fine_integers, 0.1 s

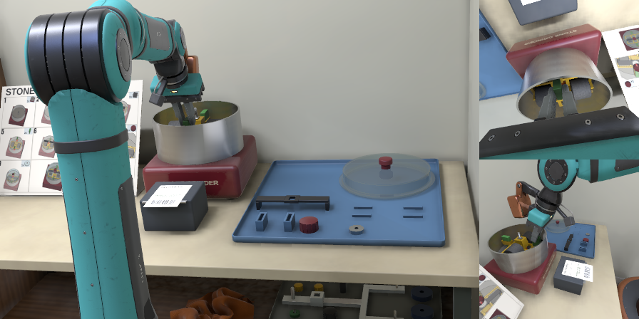R 745 -178 954, 39 -15 -91, 37 93 0, 13. Camera -727 -94 1369, 93 -13 -34, -17 -98 -11
74463,-17804,95392,5139,26716,-1055,1296

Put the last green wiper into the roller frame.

74501,-17725,93794,5261,26715,-1074,0
